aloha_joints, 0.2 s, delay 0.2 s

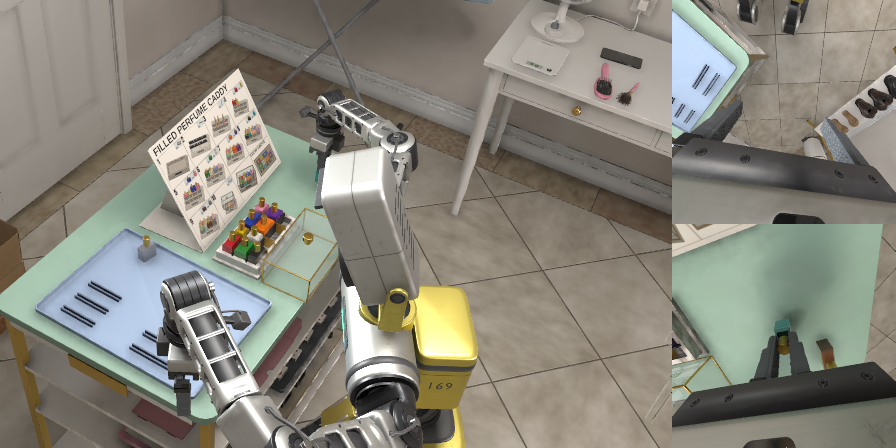R joints 84 111 -98 56 -80 80 -27, 100 -756 842, 0 0 -100, -49 -87 0, 15. L joints 134 36 -103 100 -53 98 -118, 380 136 1107, 0 0 -100, 0 100 0, 110. Torso joints 339. Base. Camera 297 901 2207, -11 -72 -69, -99 4 12
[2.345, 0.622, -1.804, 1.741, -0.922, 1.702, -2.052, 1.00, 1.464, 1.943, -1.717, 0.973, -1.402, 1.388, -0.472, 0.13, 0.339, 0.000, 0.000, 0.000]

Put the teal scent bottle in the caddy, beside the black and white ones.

[2.346, 0.622, -1.803, 1.740, -0.921, 1.704, -2.053, 1.00, 1.383, 2.005, -1.392, 1.097, -1.505, 1.614, -0.501, 0.00, 0.338, 0.000, 0.000, 0.000]
